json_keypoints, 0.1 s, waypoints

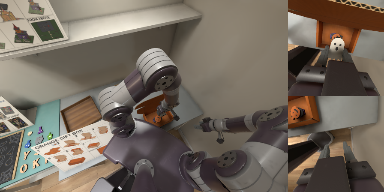R 345 -223 161, 12 28 -95, 81 -58 -6, 45. L 285 48 209, 5 11 -99, 81 -59 -2, 45. Base. Camera 1 32 861, 45 25 -86, 49 -87 0
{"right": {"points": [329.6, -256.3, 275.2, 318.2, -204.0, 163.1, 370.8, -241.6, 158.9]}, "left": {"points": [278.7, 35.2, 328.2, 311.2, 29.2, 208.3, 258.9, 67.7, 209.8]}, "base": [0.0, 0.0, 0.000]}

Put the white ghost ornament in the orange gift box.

{"right": {"points": [328.8, -255.8, 275.5, 317.9, -203.6, 163.2, 370.0, -241.8, 159.0]}, "left": {"points": [279.1, 33.9, 229.3, 305.3, 33.5, 110.0, 268.0, 60.6, 110.6]}, "base": [0.2, 0.5, -0.001]}
